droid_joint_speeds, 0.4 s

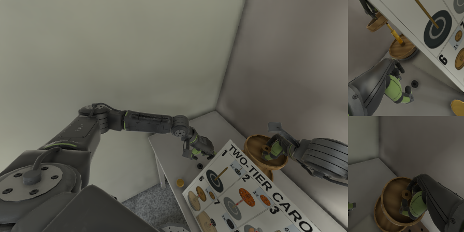R joints 91 48 -100 122 -134 67 -80, 487 -124 202, 6 26 -96, 98 -18 2, 13, tips 17 27 107, 17 65 109, 6 45 63, -10 43 56, -22 42 51. L joints 60 45 -83 108 68 -47 3, 419 72 70, -8 -3 -100, -49 87 1, 26, tips 16 -19 106, 16 -75 108, 7 -44 74, -10 -40 66, -21 -39 59. Torso joints 464. Base. Camera 96 39 640, 63 34 -70, 48 -88 0

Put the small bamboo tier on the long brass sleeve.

[-0.14, -0.01, -0.05, -0.03, -0.20, -0.07, 0.07, 1.00, 0.000, 0.000, 0.000, 0.000, 0.000, 0.000, 0.000, 0.000, 0.000, 0.000, 0.000, 0.000, 0.000, 0.000, 0.000, 0.00, 0.00, 0.00, 0.00, 0.00, 0.00, 0.00, 0.73, 0.000, 0.000, 0.000, 0.000, 0.000, 0.000, 0.000, 0.000, 0.000, 0.000, 0.000, 0.000, 0.000, 0.000, 0.000, 0.000, 0.000, 0.000, 0.000]
